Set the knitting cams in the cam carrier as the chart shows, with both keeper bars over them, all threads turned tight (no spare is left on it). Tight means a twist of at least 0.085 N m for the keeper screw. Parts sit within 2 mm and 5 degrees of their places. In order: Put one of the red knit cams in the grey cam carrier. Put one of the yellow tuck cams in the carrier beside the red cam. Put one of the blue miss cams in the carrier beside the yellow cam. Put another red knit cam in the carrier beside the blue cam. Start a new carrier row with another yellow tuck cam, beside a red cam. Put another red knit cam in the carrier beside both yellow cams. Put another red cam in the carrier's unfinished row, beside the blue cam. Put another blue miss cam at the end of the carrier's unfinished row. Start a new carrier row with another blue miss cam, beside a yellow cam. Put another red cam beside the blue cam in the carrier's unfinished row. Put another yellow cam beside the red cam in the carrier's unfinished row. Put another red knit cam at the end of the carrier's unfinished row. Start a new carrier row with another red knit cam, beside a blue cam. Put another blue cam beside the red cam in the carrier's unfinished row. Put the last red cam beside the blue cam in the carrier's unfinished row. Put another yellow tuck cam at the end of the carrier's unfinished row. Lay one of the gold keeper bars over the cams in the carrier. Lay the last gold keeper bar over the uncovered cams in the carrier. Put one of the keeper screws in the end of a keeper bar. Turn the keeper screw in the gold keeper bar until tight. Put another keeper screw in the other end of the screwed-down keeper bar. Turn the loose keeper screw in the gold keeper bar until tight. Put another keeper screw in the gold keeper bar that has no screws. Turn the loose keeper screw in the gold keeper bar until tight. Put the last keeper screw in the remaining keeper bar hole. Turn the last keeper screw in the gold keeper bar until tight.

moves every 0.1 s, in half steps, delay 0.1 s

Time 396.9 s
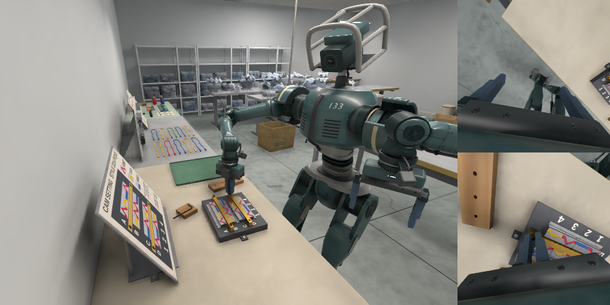C522 R502629454500600500581501442009e500566529 L593586360499600500420500560110e666546347

R498500499501618498500e502508501
R498500499500620500500
R497500501500620500500
R497500501500620500500
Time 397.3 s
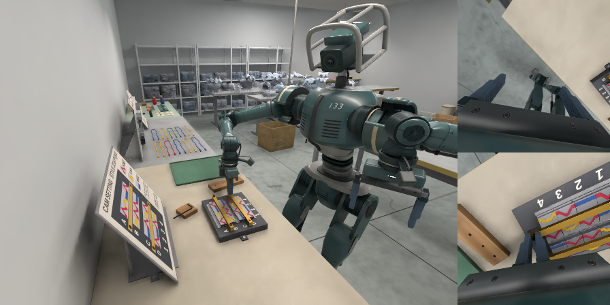C522 R503629454500600501506501400009e501569529 L593586360499600500420499560110e666546347

R497500501500620500500
R497500501500620500500
R497500501500620500500
R497500501500618500500
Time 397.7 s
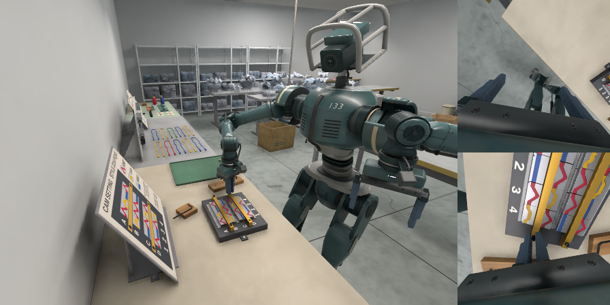C522 R503629454500600500425500434009e502572529 L593586360499600500420499560110e666546347

R497500501500618500500
R497500501500620500500
R499500502502620501500
R499500502500620500500
